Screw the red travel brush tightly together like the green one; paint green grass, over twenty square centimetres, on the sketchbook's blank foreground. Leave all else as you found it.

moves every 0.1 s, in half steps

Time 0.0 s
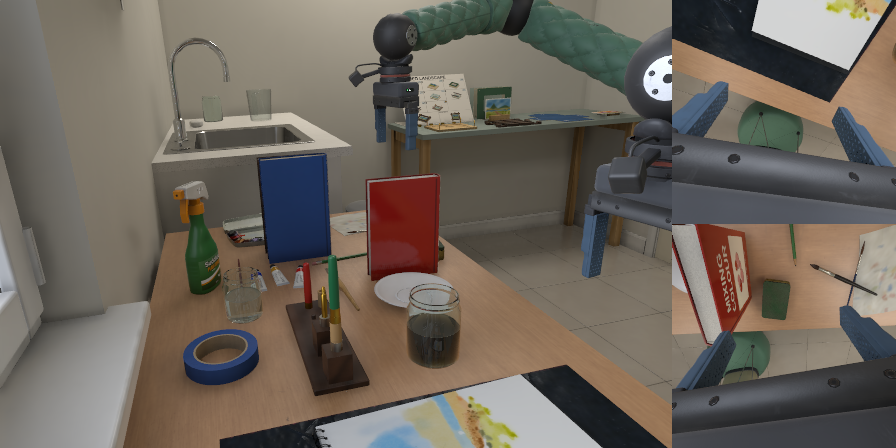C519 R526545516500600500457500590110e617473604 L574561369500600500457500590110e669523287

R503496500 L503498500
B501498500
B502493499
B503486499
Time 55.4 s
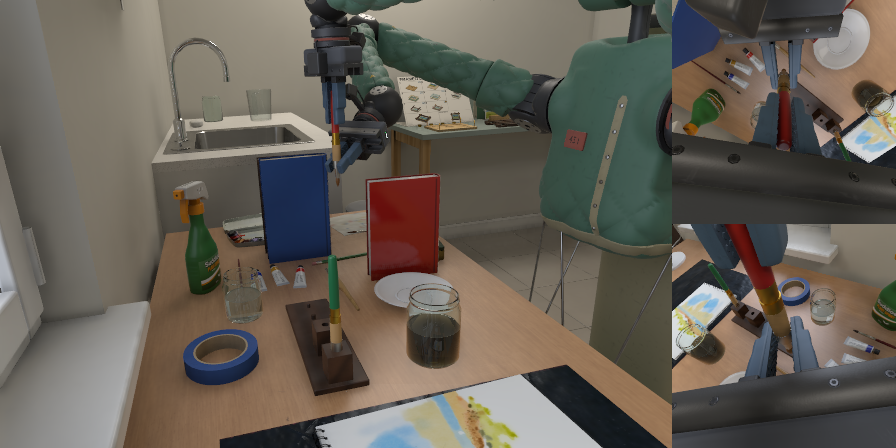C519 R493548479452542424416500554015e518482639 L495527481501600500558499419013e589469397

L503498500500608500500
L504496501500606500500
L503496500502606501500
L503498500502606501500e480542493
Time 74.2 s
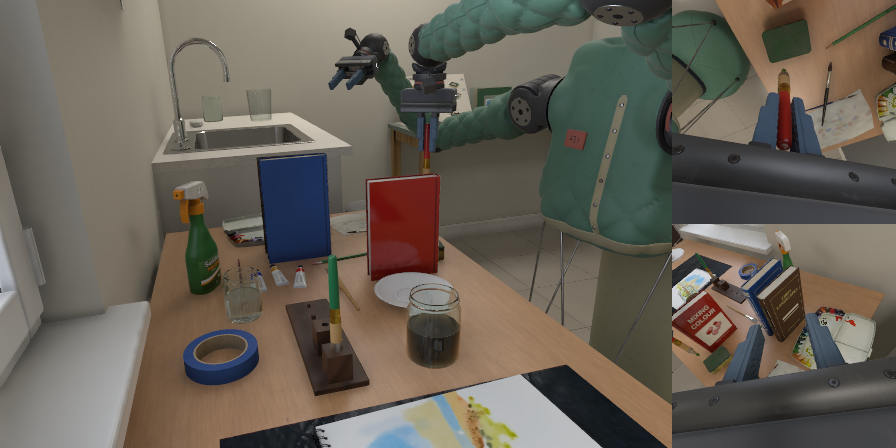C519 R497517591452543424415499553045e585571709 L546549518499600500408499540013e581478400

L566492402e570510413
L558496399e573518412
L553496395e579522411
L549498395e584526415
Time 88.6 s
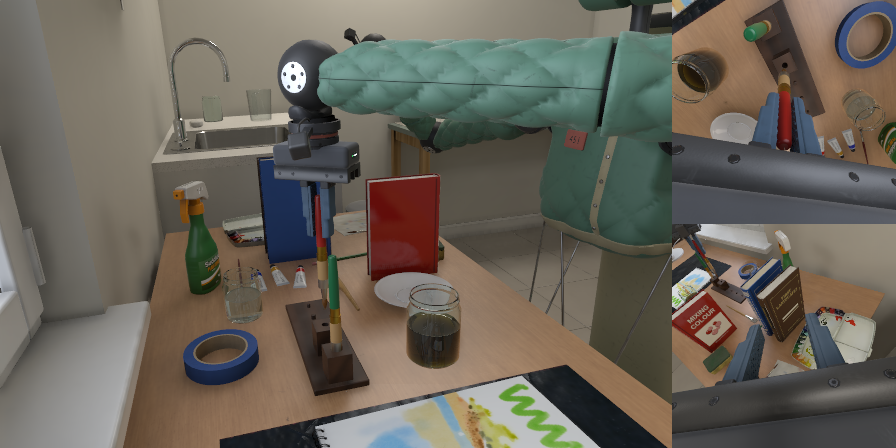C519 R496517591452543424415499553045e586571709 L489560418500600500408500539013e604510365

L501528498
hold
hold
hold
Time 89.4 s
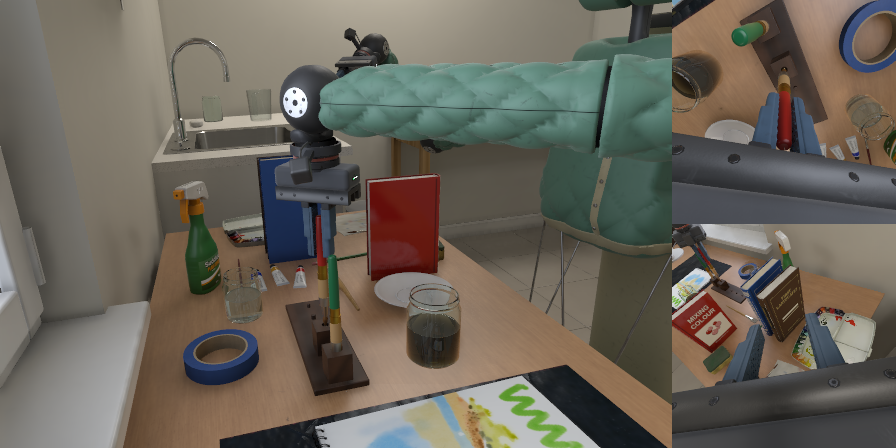C519 R496517591451543424415499553045e586571709 L489567419500600500408500539013e603514365

L503534500
L503520500
L503504500
hold
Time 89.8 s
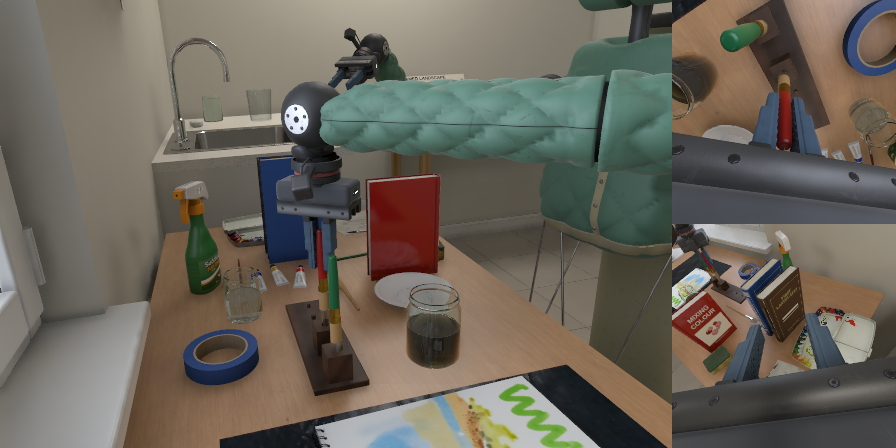C519 R496517591451543424415499553045e586571709 L489572419500600500408500539013e603517364

hold
hold
L503500500
L503502500
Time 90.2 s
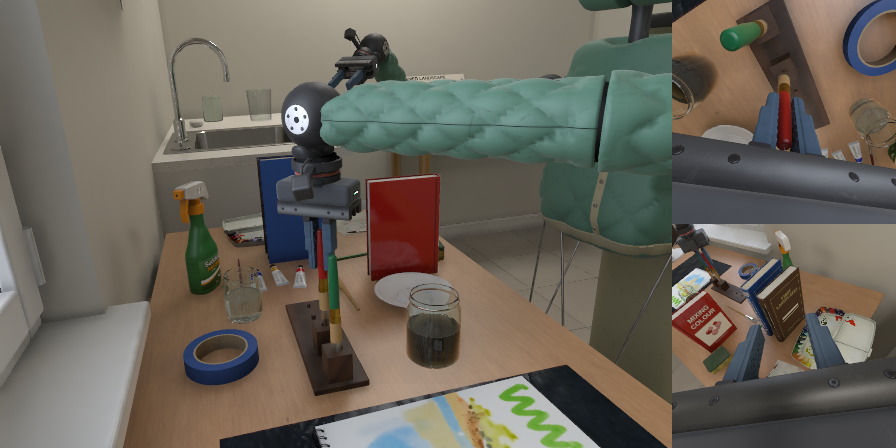C519 R496517591451543424415499553045e586571709 L489572419500600500408500539013e603517364

L501506498
L501506498
L503508500
L503508500
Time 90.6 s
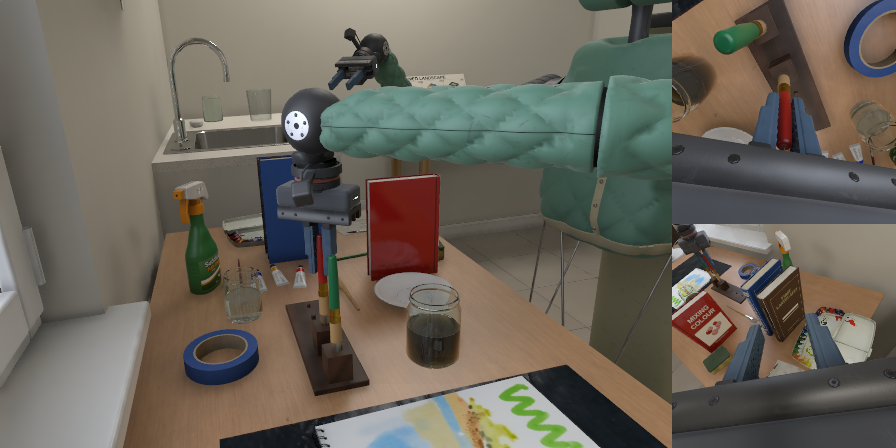C519 R496517591451543424415499553045e586571709 L489574419500600500408500539013e603518364

L504508498
L504508498
L503504500
L503496500
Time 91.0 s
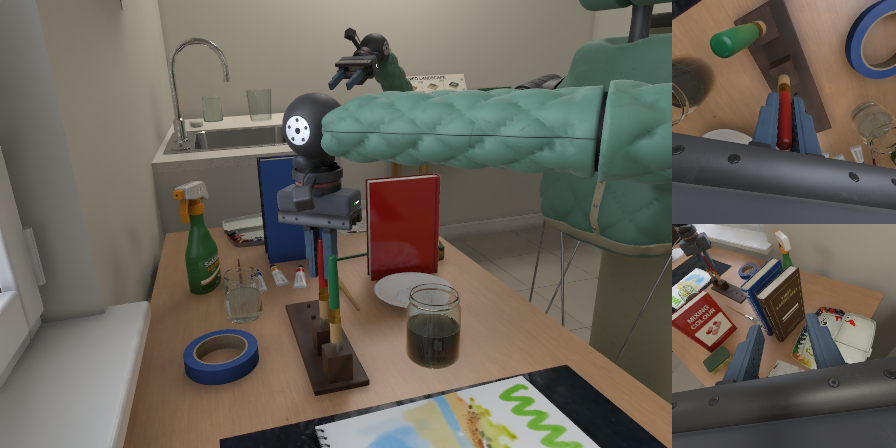C519 R497517591451543424415499553045e586571709 L489575419500600500408500539013e603518364

hold
hold
hold
hold
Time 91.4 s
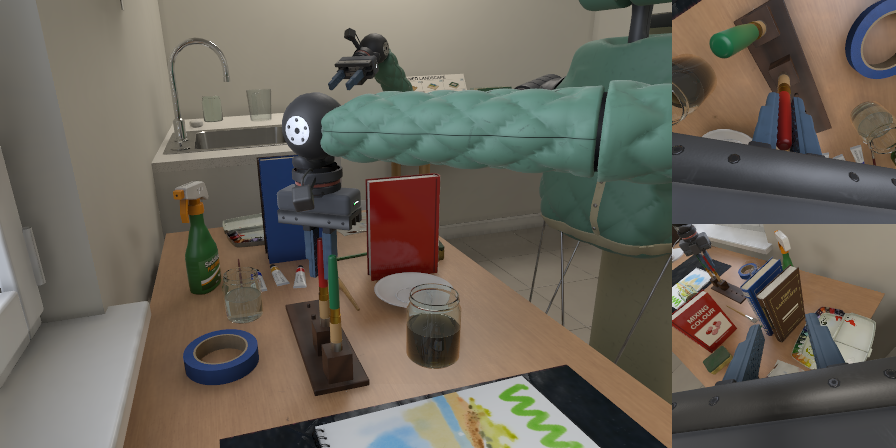C519 R496517591451543424415499553045e586571709 L489575419500600500408500539013e603518364

hold
L503498500500500500527
hold
hold
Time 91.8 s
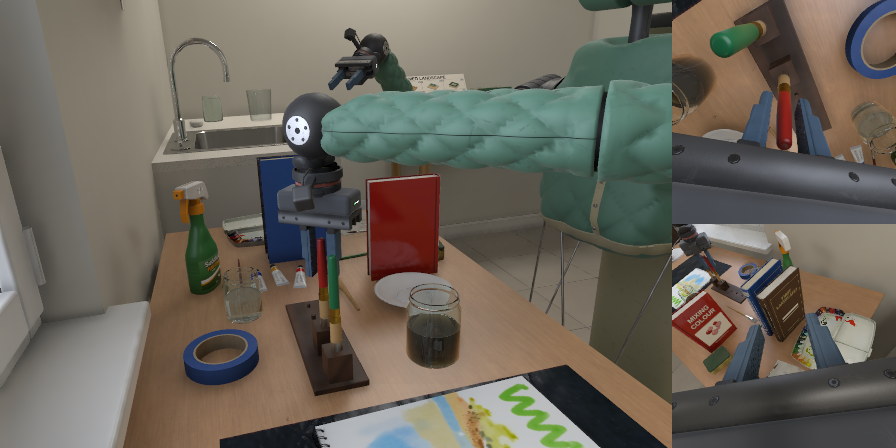C519 R496517591451543424415499553045e586571709 L489575419500600500408500539036e603518364

hold
L503496500
L503476500
L503448500
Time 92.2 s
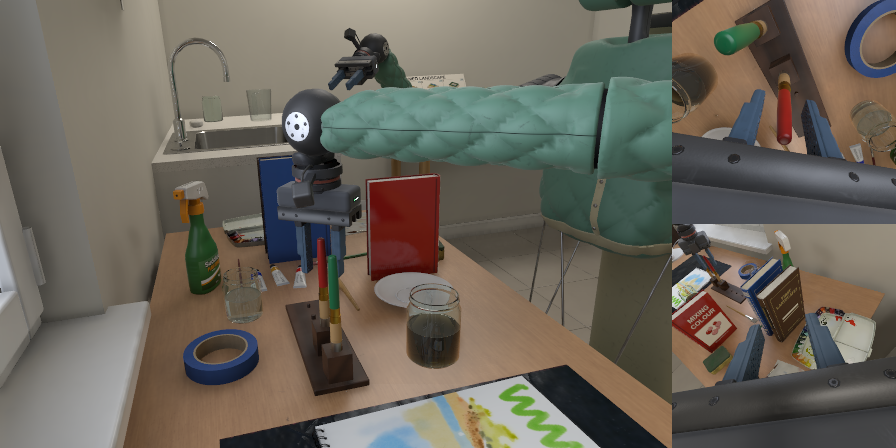C519 R496517591451543424415499553045e586571709 L489572419500600500408500539040e603518364

L503416500
L506398499
L524396505
L548410512e517458497
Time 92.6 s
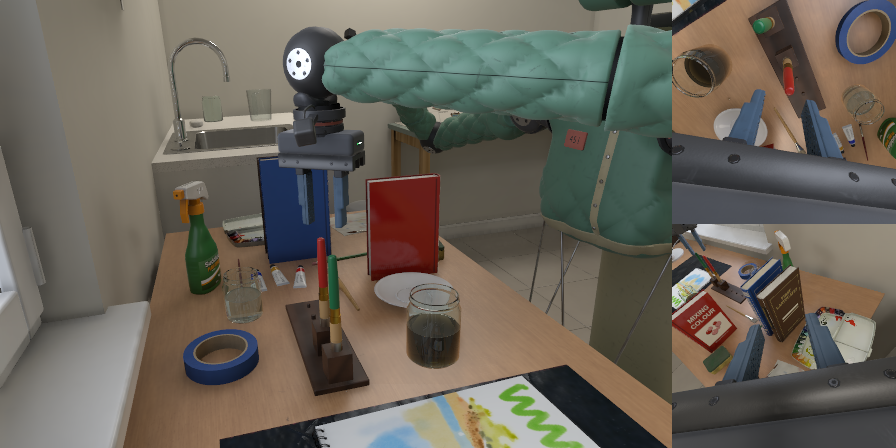C519 R496517591452543424415499553045e586572709 L492553420500600500408500539040e605510364

L573422518
L585430522
L578444522
L560456519
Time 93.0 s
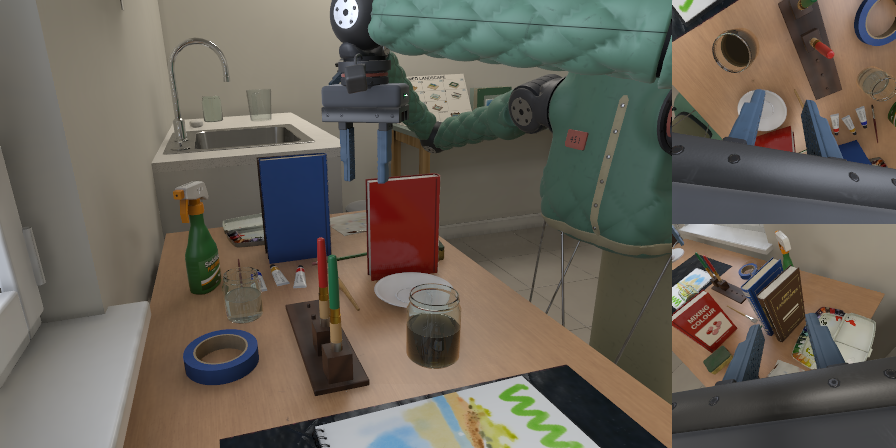C519 R497517591451543424415499553045e586571709 L507540424499600500408500539040e614503360

L537472510
hold
hold
hold
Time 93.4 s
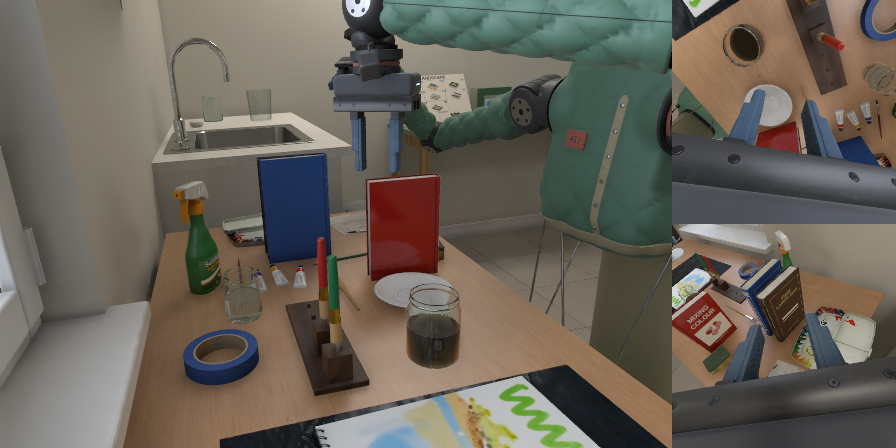C519 R496517591451543424415499553045e586571709 L510538425500600500408500539040e617502359

hold
hold
hold
hold
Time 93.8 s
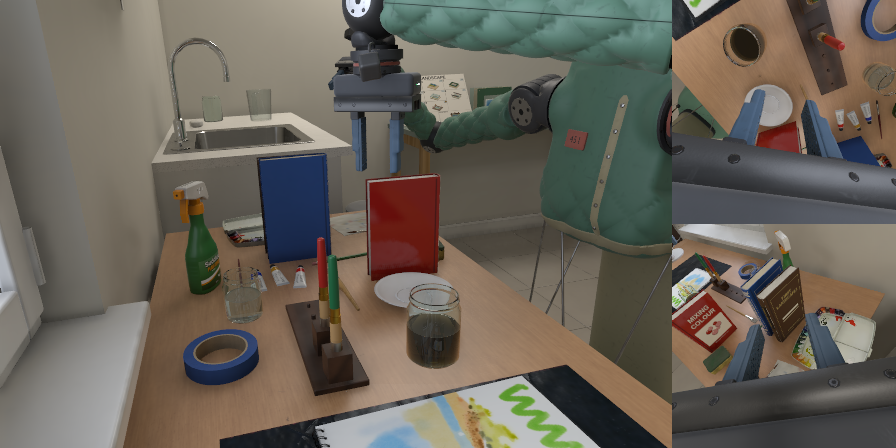C519 R497517591451543424415499553045e586571709 L510538425500600500408500539040e617502359

L503498500
hold
hold
hold
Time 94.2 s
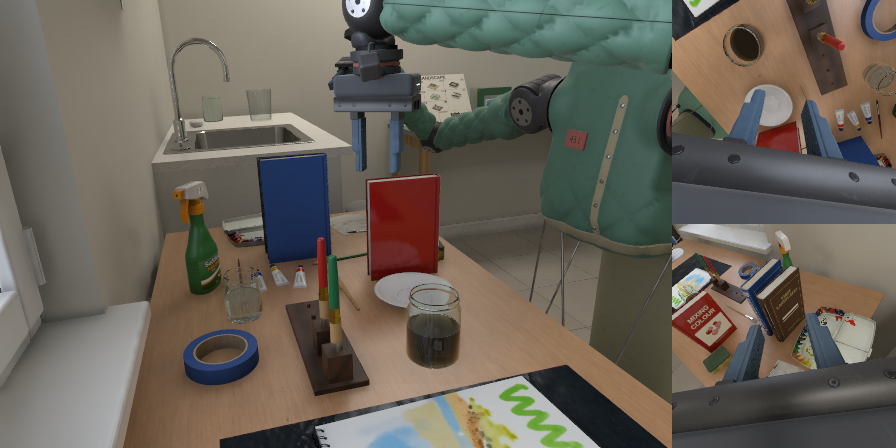C519 R496517591451543424415499553045e586571709 L510538425500600500408500539040e617502359

hold
hold
hold
hold
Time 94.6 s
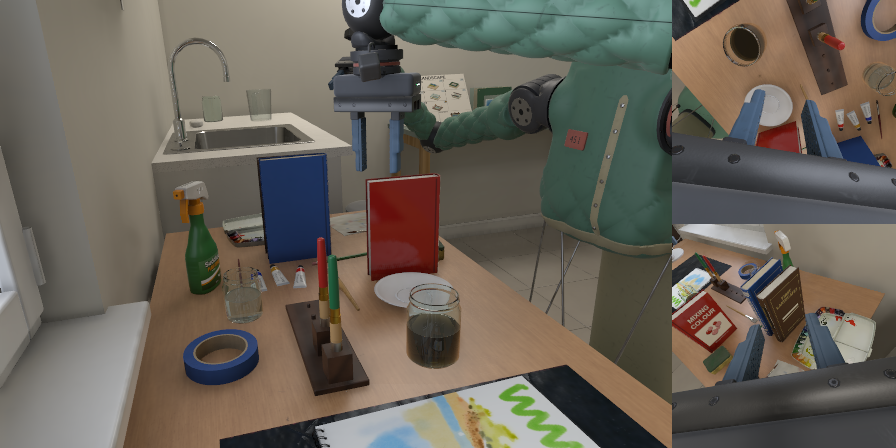C519 R496517591451543424415499553045e586571709 L510538425500600500408500539040e617502359

done
